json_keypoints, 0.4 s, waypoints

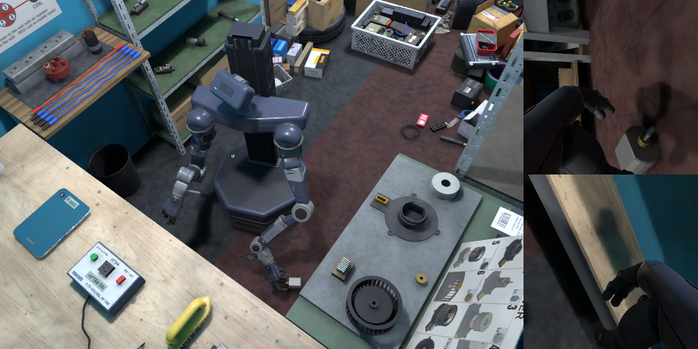R 441 -268 411, 8 -37 -93, 100 2 7, 34, tips 15 22 124, 24 71 125, 6 71 126, -10 40 66, -21 39 59. L 484 268 78, -16 62 -76, -97 -25 0, 78, tips 15 0 124, 24 -92 125, 6 -94 125, -10 -40 66, -22 -39 60. Base. Camera 1137 572 2060, -51 -25 -82, -30 95 -10
{"right": {"points": [431.7, -223.6, 522.4, 414.1, -268.6, 409.3, 467.6, -267.2, 413.2], "thumb": [14.7, 22.4, 124.1], "index": [23.6, 71.0, 125.4], "middle": [6.5, 71.0, 125.6], "ring": [-9.5, 40.4, 65.6], "little": [-21.3, 38.7, 59.4]}, "left": {"points": [503.3, 193.3, 170.0, 436.3, 255.9, 78.4, 531.2, 280.4, 78.2], "thumb": [15.3, 0.1, 124.4], "index": [23.7, -91.8, 125.3], "middle": [6.0, -94.0, 125.2], "ring": [-9.7, -39.8, 65.7], "little": [-21.5, -38.9, 59.8]}, "base": [0.0, 0.0, 0.000]}

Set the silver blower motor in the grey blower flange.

{"right": {"points": [431.8, -223.5, 522.3, 414.3, -268.5, 409.3, 467.4, -267.2, 413.1], "thumb": [14.6, 22.5, 124.1], "index": [23.7, 71.0, 125.2], "middle": [6.5, 71.2, 124.8], "ring": [-9.5, 40.4, 65.8], "little": [-21.2, 38.7, 59.4]}, "left": {"points": [491.2, 227.1, 124.8, 424.5, 289.4, 33.3, 517.5, 314.2, 33.1], "thumb": [15.3, -0.9, 124.4], "index": [23.7, -92.8, 125.2], "middle": [6.0, -92.0, 125.2], "ring": [-9.7, -39.9, 65.5], "little": [-20.5, -38.8, 59.8]}}
